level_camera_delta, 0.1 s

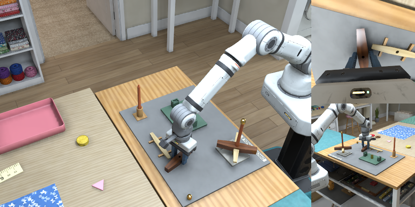R 95 1027 810, 0 100 -1, -72 0 69, 39. Base. Camera 1953, 0 68 74, 100 0 0

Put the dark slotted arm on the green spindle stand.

R500501500500500500498
